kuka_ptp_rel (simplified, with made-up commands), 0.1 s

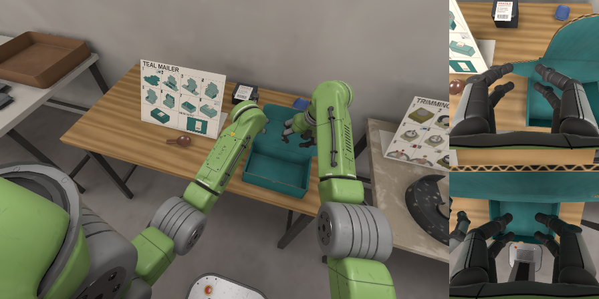R joints -11 11 75 22 40 -111 136, 641 -65 1007, 26 13 -96, 6 -99 -12, 36, tips 19 -26 147, 18 26 147, -18 26 147, -18 -26 147. L joints -15 -10 69 53 12 -85 130, 665 100 1003, 66 4 -75, 3 -100 -3, 35, tips 19 25 146, 18 -26 146, -18 -26 146, -18 26 147. Torso joints 749. Base. Camera 104 23 1587, 57 19 -80, 31 -95 0

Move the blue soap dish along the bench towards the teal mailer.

R: PTP_REL {A1 0.00, A2 -0.06, A3 0.06, A4 0.02, A5 0.01, A6 -0.02, A7 0.01}
R: GRIP(35.8)
L: GRIP(35.5)
SET_base({forward 1.7, left 0.8, turn_left 0.04})
